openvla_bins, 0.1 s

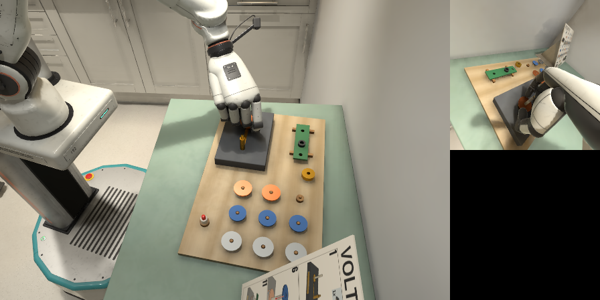R 65 -77 865, 16 64 75, 31 69 -65, 20, tips 24 38 155, 24 96 157, 9 63 96, -14 59 85, -30 57 77. Camera 670, -5 -64 -77

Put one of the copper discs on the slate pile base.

128 130 130 128 128 128 37 128 126 128 128 130 128 128 128 127 128 128 128 128 128 127
